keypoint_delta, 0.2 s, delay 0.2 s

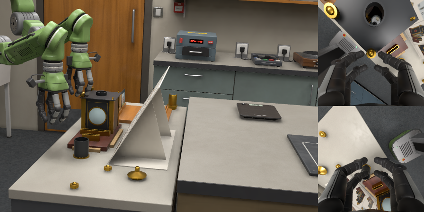R -309 400 1330, 0 100 0, -78 0 63, 14, tips 18 -15 147, 18 15 147, -18 14 146, -18 -15 147. L -274 371 1584, 0 100 0, 66 0 -75, 31, tips 18 24 147, 18 -23 147, -18 -16 144, -18 17 144. Base. Camera 543, 1 25 97, 100 -6 0

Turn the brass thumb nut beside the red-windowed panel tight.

R500500500503500497496500503t500500500i500500500m500500500r500500500 L515498494513500540488501460t500501500i500500500m500493502r500507502 B500500500
